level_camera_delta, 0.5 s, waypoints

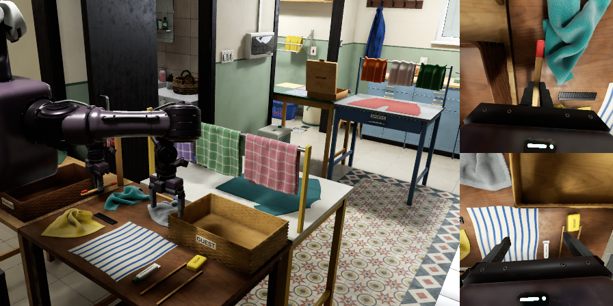R -196 671 1261, 0 100 0, 85 0 -52, 110. L -542 761 1609, 0 100 0, 75 0 -66, 12. Base. Camera 839, 1 34 94, 100 -3 0

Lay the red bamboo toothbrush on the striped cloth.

R500500500500500500500 L490432436500552500497
